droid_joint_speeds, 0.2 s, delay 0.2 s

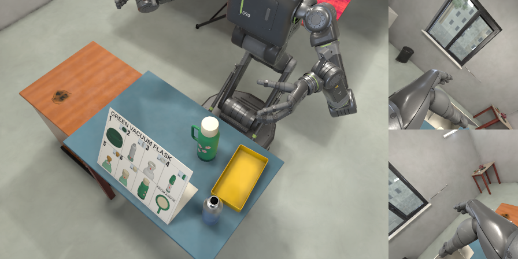R joints 60 43 -10 136 35 -104 114, 462 -249 1284, 76 55 -33, 59 -80 3, 96, tips 15 -12 123, 21 106 124, 4 106 125, -13 107 122, -28 104 102. L joints 26 44 10 129 54 -62 95, 482 252 1214, 53 -84 -14, -85 -53 0, 96, tips 15 12 123, 21 -106 124, 4 -106 125, -13 -107 122, -28 -104 102. Torso joints 308. Base. Camera 1032 419 1926, -42 -30 -86, -62 79 2

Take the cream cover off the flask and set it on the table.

[0.02, -0.23, -0.34, -0.18, -0.09, 0.05, -0.07, 0.00, 0.000, 0.000, 0.000, 0.000, 0.000, 0.000, 0.000, 0.000, 0.000, 0.000, 0.000, 0.000, 0.000, 0.000, 0.000, -0.07, 0.20, -0.48, -0.25, -0.16, 1.20, -1.22, 0.00, 0.000, 0.000, 0.000, 0.000, 0.000, 0.000, 0.000, 0.000, 0.000, 0.000, 0.000, 0.000, 0.000, 0.000, 0.000, 0.000, 0.000, 0.000, 0.00]
